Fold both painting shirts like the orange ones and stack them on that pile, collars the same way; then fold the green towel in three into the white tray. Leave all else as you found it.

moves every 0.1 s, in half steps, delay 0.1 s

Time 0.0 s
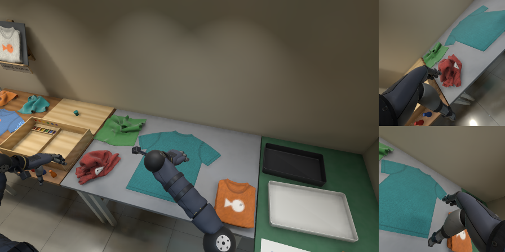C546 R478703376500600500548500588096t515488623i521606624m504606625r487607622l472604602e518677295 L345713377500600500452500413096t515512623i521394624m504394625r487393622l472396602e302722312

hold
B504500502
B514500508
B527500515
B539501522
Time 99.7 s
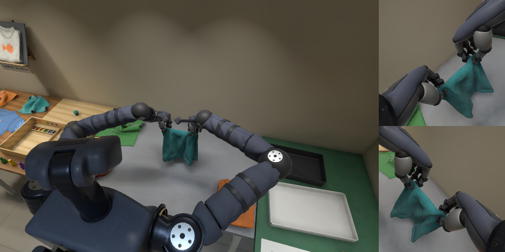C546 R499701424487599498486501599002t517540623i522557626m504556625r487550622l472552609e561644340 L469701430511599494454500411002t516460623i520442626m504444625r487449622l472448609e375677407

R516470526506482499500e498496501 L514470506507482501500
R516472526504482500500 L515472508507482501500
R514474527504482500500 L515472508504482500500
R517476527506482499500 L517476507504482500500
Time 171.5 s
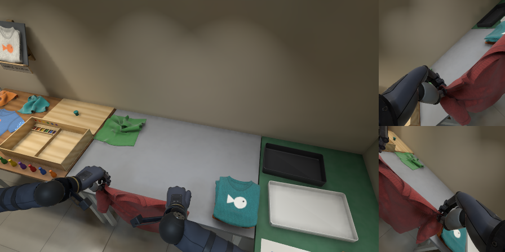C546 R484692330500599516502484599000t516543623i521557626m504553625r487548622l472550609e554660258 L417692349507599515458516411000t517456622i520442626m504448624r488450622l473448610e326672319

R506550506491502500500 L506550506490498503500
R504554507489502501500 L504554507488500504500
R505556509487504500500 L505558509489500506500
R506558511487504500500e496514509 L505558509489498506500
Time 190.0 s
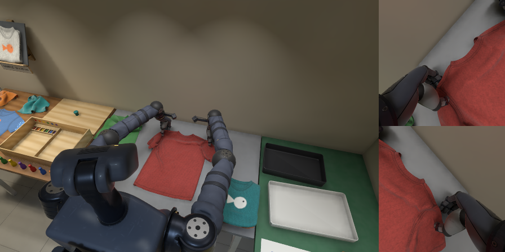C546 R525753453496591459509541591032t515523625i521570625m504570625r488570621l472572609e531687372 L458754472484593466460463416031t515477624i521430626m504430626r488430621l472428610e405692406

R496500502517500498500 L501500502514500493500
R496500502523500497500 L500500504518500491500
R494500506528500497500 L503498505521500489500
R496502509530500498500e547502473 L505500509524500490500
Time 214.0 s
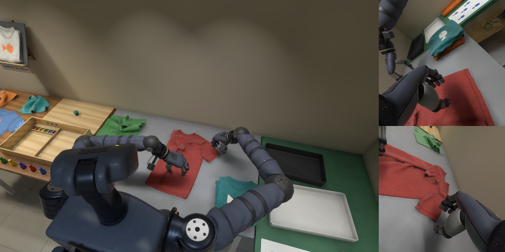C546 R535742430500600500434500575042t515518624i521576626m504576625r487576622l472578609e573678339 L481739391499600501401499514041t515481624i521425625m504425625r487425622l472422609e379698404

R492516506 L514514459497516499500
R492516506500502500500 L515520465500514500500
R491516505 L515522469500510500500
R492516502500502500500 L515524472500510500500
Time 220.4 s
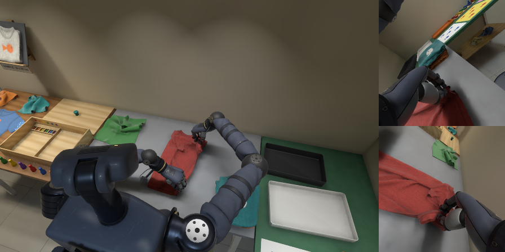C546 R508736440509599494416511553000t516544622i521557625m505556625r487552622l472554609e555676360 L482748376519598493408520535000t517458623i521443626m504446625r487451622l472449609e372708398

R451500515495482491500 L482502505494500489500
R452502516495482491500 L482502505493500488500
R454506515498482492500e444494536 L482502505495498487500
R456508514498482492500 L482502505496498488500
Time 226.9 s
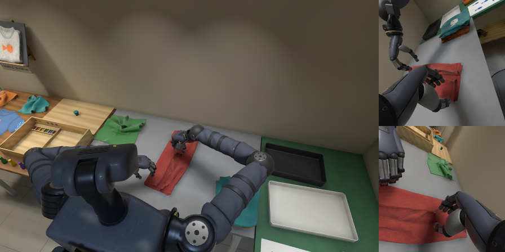C546 R482733423495600499430497571037t515521625i521573625m504573625r487574622l473576609e559669356 L441740390506600495403505475042t515481624i521425625m504424625r487424622l473422609e336692382

R497504427499534507500t500497500i500502500m500502500r500502500l500502500 L485500506497474495500t500502500r500498500l500498500
R491508419499534507500 L490500503497476495500m500499500
R488512413499534507500t500497500i500502500m500502500r500502500l500502500 L496500500496478497500
R486512414500536509500 L498504501498480496500
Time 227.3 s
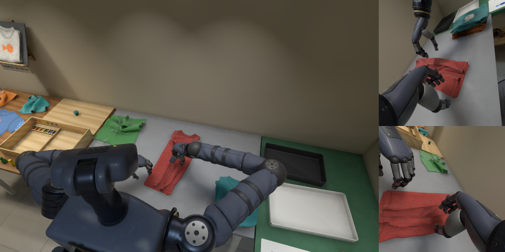C546 R481735406490599501450494586042t515518624i521575625m504575626r487576622l473578609e567669348 L438740391511599494410507456046t515483624i521423625m504422625r487422622l473420609e331691377

R486516417500536509500t500498500i500502500m500502500r500502500l500502500e513544477 L501508502500484496500
R484516427502534508500 L502510499498486496500
R483518439501532506500 L504512498498486496500
R484520452500526504500 L505514497498486496500
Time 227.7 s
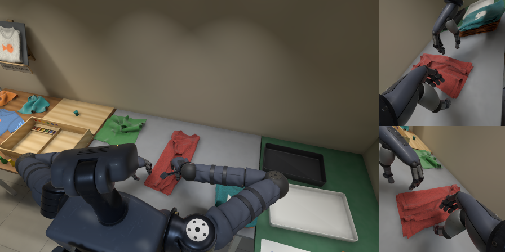C546 R478738389484599506475490596046t514516624i521577625m504577626r487578622l473580609e570679342 L439742391515599494417509445046t515484624i521423625m504422625r487422622l473420609e331693376

R482520462500520504500 L505514497498486496500
R480522470501518502500 L508516498500486496500
R476524476500516500500 L510516497501488497500
R475524482500512500500 L510514497499490498500e511516503
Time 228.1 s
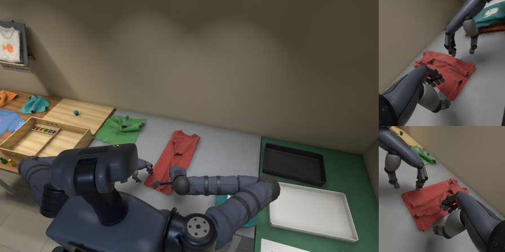C546 R474742381483598510491489599046t514516624i521577625m504578626r487578622l473580609e567690344 L441745390518598495423511437046t515484624i521423625m504422625r487422622l473420609e332697375

R477524487501512502500 L510514497499490498500e512514505
R479522491501510502500 L512512496501492497500
R481520494500508500500e472524519 L512510496501494497500
R489512497 L505506497499496498500
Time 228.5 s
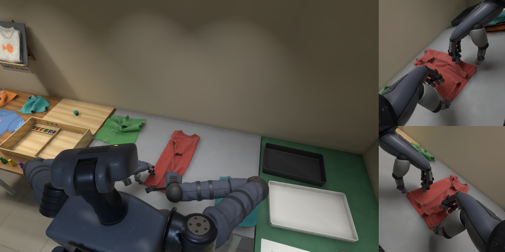C546 R469747379482598511500488599046t514516624i521577625m504578626r487578622l473580609e560698349 L443748390520598496428512432046t515484624i521423625m504422625r487422622l473420609e334701375

hold
hold
hold
hold
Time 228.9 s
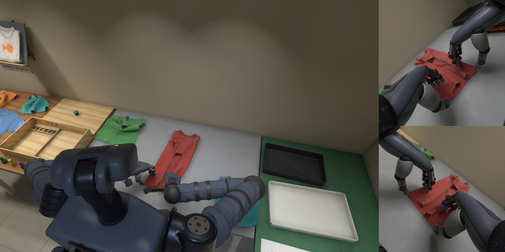C546 R468748378483598512501488599046t514516624i521577625m504578626r487578622l473580609e558700350 L443749389521598496429512431046t515484624i521423625m504422625r487422622l473420609e335702375

R500508500 L500508500
R499518498500498500500 L500518500
R499524498 L501526497
R499526498500496500500 L503528496
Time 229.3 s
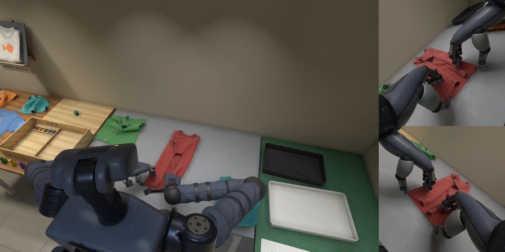C546 R468751378483598511500489599046t514516624i521577625m504578626r487578622l473580609e558700349 L443751389521598496429512431046t515484624i521423625m504422625r487422622l473420609e335703375

R498524496 L501526497
R499520498500498500500 L499520498
R497512499 L499510498
L500508500
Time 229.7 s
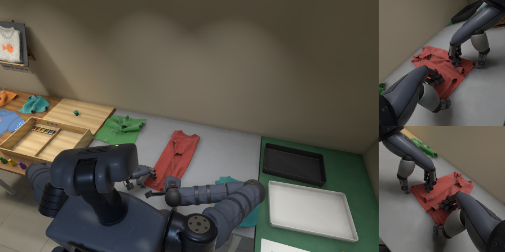C546 R468756378483598511498488599046t514516624i521577625m504577626r487578622l473580609e558703348 L444756389521598496429512431046t514483624i521423625m504422625r487422622l473420609e335706373

R500504500t501500500 Lt501501500
Lt501502500
Rt501503500i500497500m500496500r500496500l500496500 Lt501497500i500503500m500503500r500504500l500502500
Rt501505500i500496500m500495500r500495500l500495500 Lt501496500i500505500m500505500r500506500l500504500
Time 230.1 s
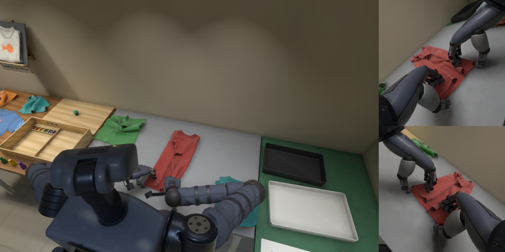C546 R468756378483598511498489599045t514517624i521577625m504578626r487578622l473580609e558703348 L444756389520598496429512431046t514483624i521423625m504422625r487422622l473420609e335706374

Ri500496500m500495500 Lm500505500
Rt501505500m500499500r500495500l500495500 Ll500504500
Rt501513498i500494499m500497499r500495500l500495500 Lt501497500m500501500r500505500l500506500
Rt502520495i500490498m500494498r500495500 Lt501489499i499505499m500502499l500506500
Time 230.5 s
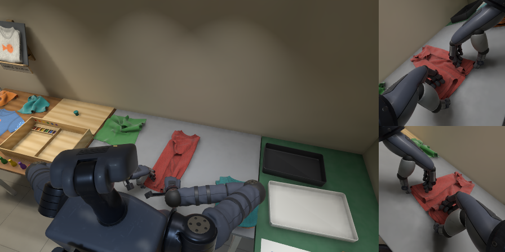C546 R468756378483598511498489599037t515521624i521573625m504573625r487572622l472573609e558703348 L443756389520598496429512431040t514482624i521428625m504427625r487427622l473425609e335706374

Rt501517496r500496500l500497500 Lt502480497i499510498m500505499r500504500
Rt500503500i500497500m500496500r500496500l500497500 Lt502478496i499511498m500505499l500502500
Rt499493503i500502501r500496500l500496500 Lt501488497i500507499m500505499r500504500l500504500
Rr500496500l500496500 Lt500499500m500504500r500506500l500506500
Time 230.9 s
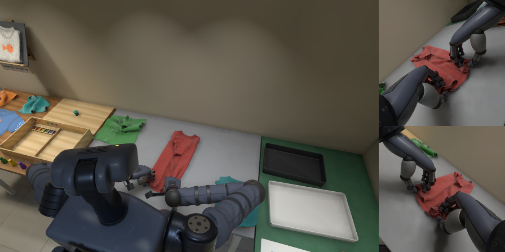C546 R468756378483598511498488599015t516537621i521565624m504568624r487567622l472569609e558703348 L444756389521598496429512431013t516463621i520438623m504431624r487432622l473430609e335706374

Ri500501501m500498501r500496500l500496500 Lt499505502i500500501r500506500
Lt499507502i500499501m500502501r500505500l500504500
Rt500504499i500497500m500497500r500497500 Lt500500501i500501500m500503500r500504500l500503500
Rt501509498i500494499m500496499l500499500 Lt500496500i500503500m500503500r500504500
R500502500t501514496i500492498m500495499r500497499l500499500 Lt501490497i500506498m500504499l500502500
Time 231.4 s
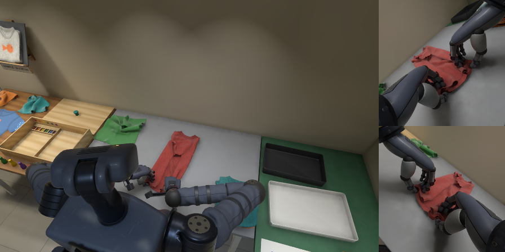C546 R468756378483598511498488599019t515531623i521566625m504566625r487563622l472564609e558703348 L444756389521598497429513431015t516467623i520439624m504435625r487437622l473437610e335706373

Rt501515495i500491497m500494498l500498500 Lt501487496i500508498m500506499r500504499l500502500
Rt501511496i500493498m500495499r500497500l500498500 Lt501488496i500507498m500506499r500504499l500503500
Rt501508497i499494499m500496499r500497500l500497500
Rt501509497m500496499 Lt500491497i500507498m500504499r500504500l500503500
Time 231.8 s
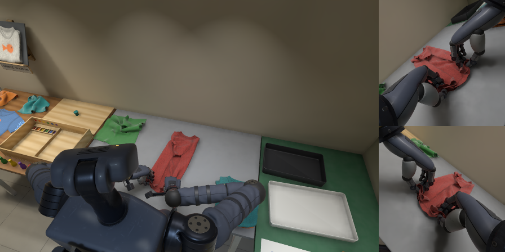C546 R468756378483598511498488599003t516542621i521559623m504561624r487561621l472562609e558703348 L444756389521598497429513431002t517459621i521443623m504440624r487441622l473440610e335706373

Ri499493498m500496499r500497500 Li500508498
Rt501510496i500492498m500496499l500498500 Lt500490496m500504499r500503500l500502500
Rt501511496m500495499r500497500 Lt500489496i499509497m500504499r501503500l500502500
Li499509497m500504499r501503500
Ri500491497l501498500
Rt501512495m500495498r500498500 Lt501488495i500510497m501505499r500503500l500501500
Ll500501500
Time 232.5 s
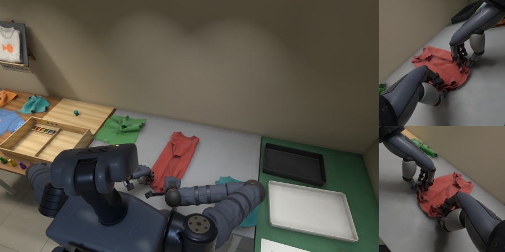C546 R468756378483598511498488599002t516542622i521559625m504559624r487557622l472558609e558703348 L444756389521598497429513431000t517459622i521443625m504443624r488445622l473444610e335706373

R501500502e502492504 L500502500t501487495i499511497l500502500
R503488505r500498499e504484507 L500492504496498502500i499511496m500505498r500503500
R504478512498500501500m501495499 L504480512t500486494
R507472517496500502500t500506498i499494498m501497499 L506472515498500501500t500489496i500509497m500504499r500502499l500501500
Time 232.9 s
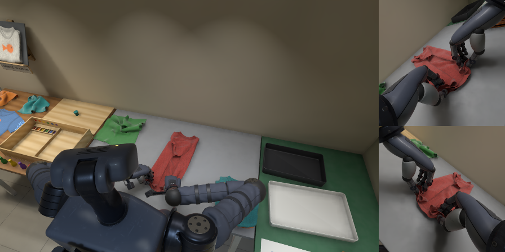C546 R468754379483598511498489599002t516542622i521559625m504558624r487555622l473557609e558702348 L444755390520598496429512430000t517459622i521444625m504444624r488448622l473446610e335706374

R508468519t500502500i499496499m500498500l500499500 L508468516496500502500t499495499i500506498m500502500
R508466519498500501500r500499500 L509466520t499496499i500505498r500501500
R509464522496500502500i500496499 L509464525496500500500t499495499l500501500
R510462528496500500500t500504499m500498499r500499500l500499500 L510462527496500500500i499505498r500501500
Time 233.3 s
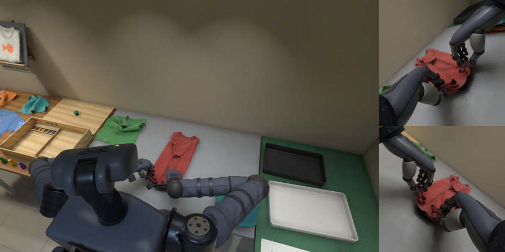C546 R470747383481598509498491600003t516540623i520558625m504558625r487554621l473556609e560696349 L446747394520598494429510430001t516460623i521445625m504445625r488449622l473447610e337703378

R512460532496500500500i500496499e508458507 L510460528496500502500
R513460534496500502500e511456503 L513460534
R516460539496500502500e515458499 L515460537496500502500
R518460543495500503500r500499500 L517460541496498500500
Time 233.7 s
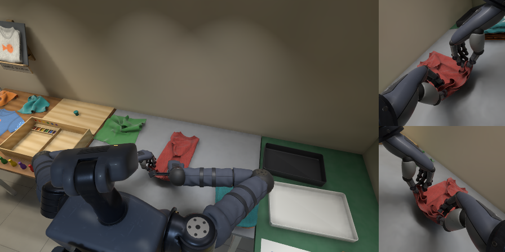C546 R473738390481598505498494600002t516540623i521558625m504558625r487554621l473555609e562688350 L448739401519598491429507430001t516460623i521445625m504445625r488450621l473448610e340700383

R519462544494500501500 L520462546496498500500
R522464550496500500500 L519464549496500502500
R522466554496500502500 L521466552496500502500
R523470556495500503500 L523470556496500502500e531484529
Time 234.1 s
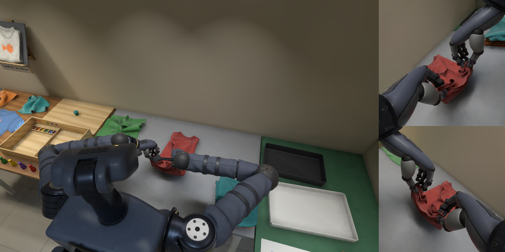C546 R477730400480598501498498600002t516540623i521558625m504558625r487553621l473555609e564680350 L452730411518598488429504429001t516460623i521445625m504445625r488450621l473448610e346696389

R525474559 L524474558496500500500e533482528
R526480561496500502500 L524478562496498500500
R526484563494500501500e494478510 L524484562496498502500
R527490565494500501500 L525490564496500502500
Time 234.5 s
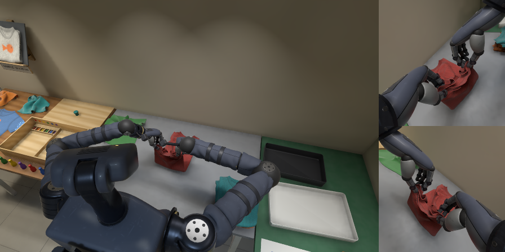C546 R482725413478598497498502600002t516540623i521558625m504558625r487553621l473555609e565676350 L457725424517597484430501429001t516460623i521445625m504445625r488450621l473448610e353693396

R526496563496500502500i500496499m500498500 L525498564495500503500
R526504563496500502500 L526502563496498500500t500494498i500506499
R526508563495500503500 L526506561496498500500t500492497i500507498m500503499
R526512561495500503500t500505499i500495499m501497499l500499500 L523512560496498502500t501489496i500508497m500504498l500501500e545492517
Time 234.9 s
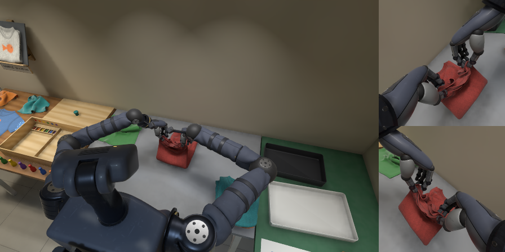C546 R488725428477597493498507600002t516540623i521557625m504557625r487553621l473555609e562674353 L463725438516597480430497428001t516460623i521445625m504445625r488450621l473448610e363693401

R524516558496500500500t500507498 L522516559496500502500t501487495i499509496m500505498r500501500
R522522554496500500500t501510497i500493498m500496499r500499500 L521522557496500502500t501484494i499510496
R521528552496502502500t501511496m500496498l500499500 L521528552496498502500t501482493i499512496m500505498
R522530550496502502500t500507498i499495498m500497499 L519530549
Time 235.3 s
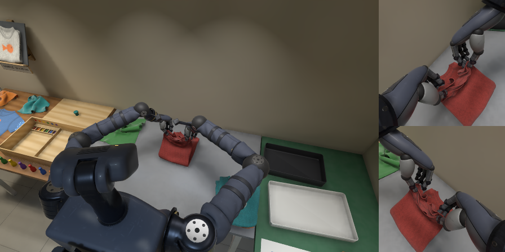C546 R493729440476596488497511599002t516540623i521557625m504557625r487552621l473554609e557676358 L467729451514596476430493428000t516460623i521445625m504446625r488451621l473449610e373692404

R519532544496500500500i499494498m500497499r500499500l500499500 L517532545498498501500m501505498l500501500
R517534541 L514534540496500500500t501481492i499513495m501506497r500501500
R515534537498500501500t500510497i500493498m500496499 L514534535496500500500
R515536533496500502500t501512495i500492497m501495498 L513536534498498501500
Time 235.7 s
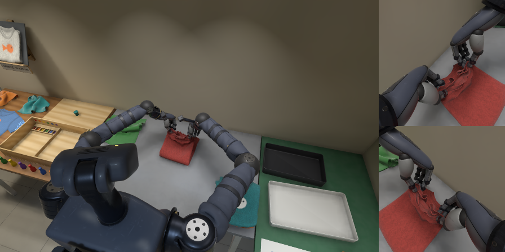C546 R497736450475596486497514599002t516540624i521557625m504556626r487551621l472553609e551680363 L471736460514595473431490429000t516460623i521446626m504446625r488451621l472449610e384694406

R513534529496502502500t501515495i500490497r500499500l500499500 L511534530498498501500t501482493i499512495m500505498
R509534525t501513496i499491497e472510519 L509532525498500501500t501484494i499511496
R508530523497500499500t501513495 L509530522498500501500t501486495i499510496m500504498
R509530520497500499500t500508497i499493498m500496498r500499500l500499500 L508530519t500488496i499509497l500501500
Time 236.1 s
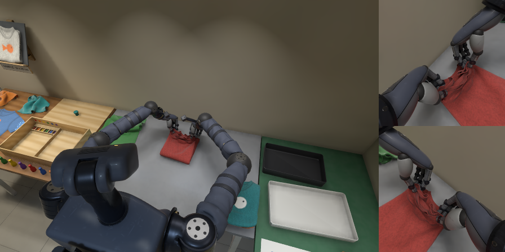C546 R499744456474595483498517599001t516540624i521557626m504556626r487550621l472552609e544684366 L473744467514595471431488429000t516460624i521446626m504446625r488452621l473450610e393695406

R507530517498500501500 L507528517498498501500t500492498i499507498m501503499r500501500
R507528514498500501500 L506526515t500492497
R507520512498500501500 L507520512498500501500t500491497
R501510506 L503512505i500507497
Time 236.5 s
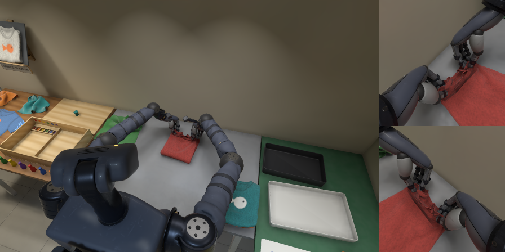C546 R501750460474595481497519598002t516539624i521557626m504556625r487550621l472552609e538687369 L475750470513594470432487428000t516461624i521446626m504446625r488452621l472450610e402696406

R500502500
hold
hold
L500500500
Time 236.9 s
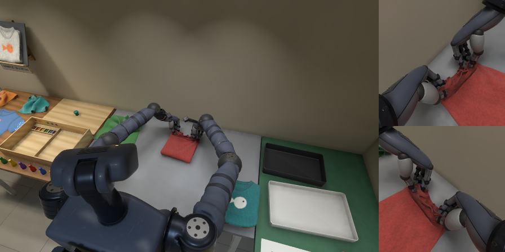C546 R501751460474594481497519598002t516539624i521557626m504556625r487550621l472552609e536688370 L475751471513594469432486428000t516461624i522446626m504446625r488453621l473450610e404696405

Li499507498
R500500500t500503498i500498498m500501499r500505501l499505501 Lt499497498i499502499m500499499r499495501l499495500
R500500500t499493500i500507499m500509500r500512501l499510501 Lt499507500i499492500m500490500r500489501l498488501
Rt499486501i500513500m500513500r500516500l500517500 Lt499514500i500484500m500486500r499479500l499481500
Rt499484501i500513500m500512500r501511500 Lt499515501i500485500m500486501r500483500l500486500
Rt500490500i500507500r500510499 Lm500492500
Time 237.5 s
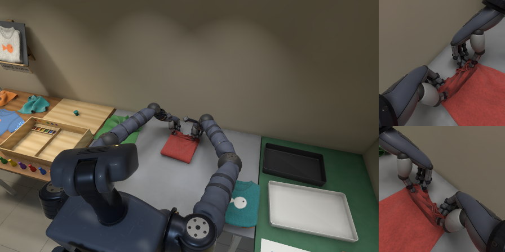C546 R501751460474594481497519598015t515533624i521563625m504563625r487560622l471562610e536688370 L475751471513594469432486428014t515467624i521439626m504438625r487441622l471439610e404696405

Rt500496500r500506500l501505500 Lt500504500i500498500r501496500l501494499
hold
hold
hold
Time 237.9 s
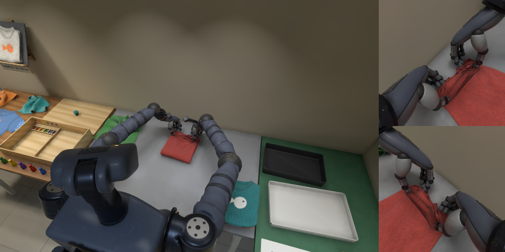C546 R501751460474594481497519598031t515524624i521570625m504570625r487570622l473571609e536688370 L475751471513594469432486428031t515476624i521430626m504430625r488430622l472428609e404696405

hold
hold
R501498502504500498500 L501498502504500500500
R502498504508500498500 L502498504508500498500
R503498505512500496500 L501498506510500497500
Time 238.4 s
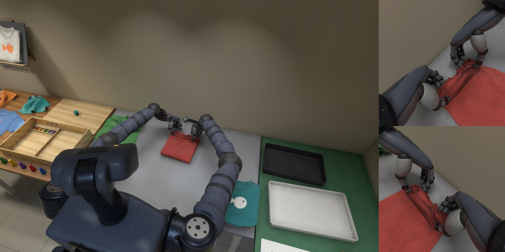C546 R501751461474595482497518598031t515524624i521570625m504570625r487570622l473572609e537688370 L475751471513595471431488428031t515476624i521430626m504430625r488430622l472427609e404696405

R503498505513500495500 L502498508512500496500
R504498507514500497500 L502498508514500497500
R505498509516500496500 L503498510516500496500
R507498512516500496500 L504500512515500494500
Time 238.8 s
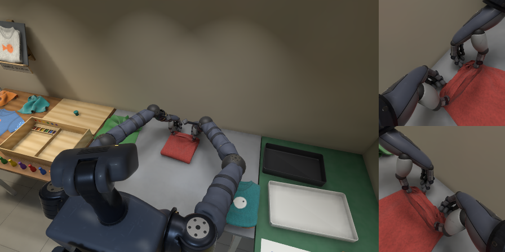C546 R502750463477597492498507600031t515524624i521570625m504570625r487570622l473572609e540688368 L476750473516597481431497427031t515476624i521430626m504430625r488430622l472427609e400697405

R506498515516500496500 L507500512513500495500
R507500517515500494500 L508498519513500495500
R508500519515500494500 L509498520512500496500
R507498517514500497500 L507498517512500498500
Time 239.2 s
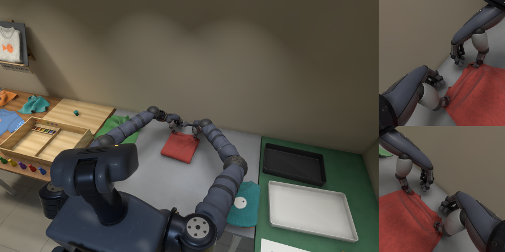C546 R503750467481598504498495600031t515524624i521570625m504570625r487570622l473572609e542689367 L477750477519598491431507428031t515476624i521430626m504430625r488430622l472427609e399699405

R506498511512500498500 L506496511512500496500
R505488502 L500488504e487494500
R505476497 L494476501502500499500
R504464495e513474500 L491464500
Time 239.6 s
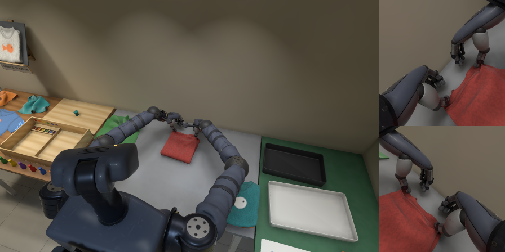C546 R505748469482598511498488599031t515524624i521570625m504570625r487570622l473572609e543689366 L478748479521598497431512428031t515476624i521430626m504430625r488430622l472427609e399699405

R503458494 L490460498
R503458494 L489460497
R503464492 L491464496
R500478496500500500500 L495478498
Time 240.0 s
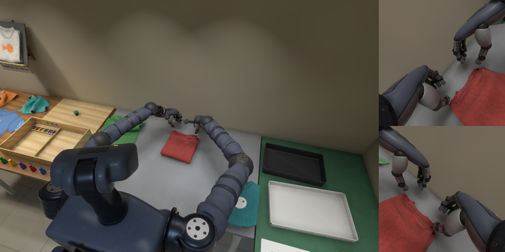C546 R505740468482598511498488599031t515524624i521570625m504570625r487570622l473572609e546684365 L476740479521598497431512428031t515476624i521430626m504430625r488430622l472427609e394696406

L499492498
R500500500
hold
L500500500
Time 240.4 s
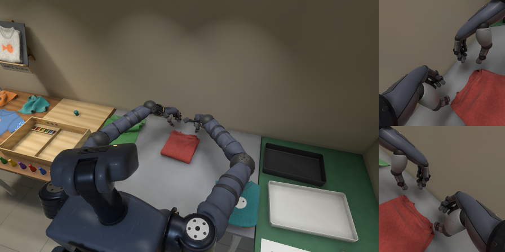C546 R505738467482598511498488599031t515524624i521570625m504570625r487570622l473572609e547683365 L475738479521598497431512428031t515476624i521430626m504430625r488430622l472427609e393695406

hold
R499498498499502498500t500498500i500502500m500502500r500502500l500502500 L495496498r500499500
R497496495499506498500 L480492497501498502500
R496492493499508498500t500496500i500504500m500503500r500504500l500504500 L468490494502498504500i500499499
R495492491498508496500 L464488492
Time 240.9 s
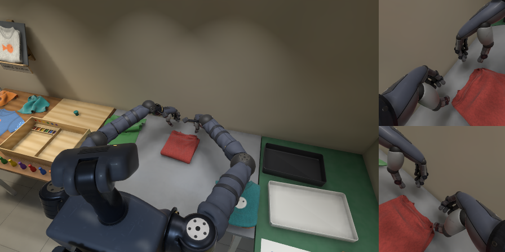C546 R505738466483598511500489599034t515522624i521572625m504572625r487572622l473574609e547682365 L473737478520598497432512428031t515476624i521430626m504430625r488429622l472427609e391695406

R493494490498510496500t500496500i500504500m500504500r500504500l500505500 L462484493499498503500t500501500i500499500m500499500l500499500
R492494489498512496500t500497500 L460484492500498504500
R492492489496512497500t500495500i500505500m500505500r500505500l500505500 L457482491502498504500i500499500r500499500
R489492488495512496500m500504500 L454482490502498504500
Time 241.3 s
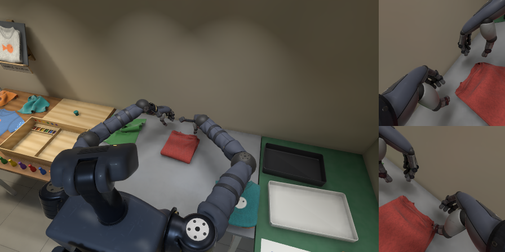C546 R504736464487599511508490599043t515518624i521576625m504576625r487577622l473579610e548681365 L464734477517598499433511427033t515477624i521429625m504429625r488429622l472427609e382694406

R486494487495512496500t500494500i500506500m500506500r500506500l500506500 L453482489500498504500t500501500i500499500m500499500l500499500e454486495
R486496487497514495500 L453482489500498504500e456486494
R488496486497516495500t500493500i500506500m500506500r500506500l500506500 L452482487500498504500t500502500i500499500r500499500l500499500e457490491
R487496484497518495500 L451486485501498506500e456488489
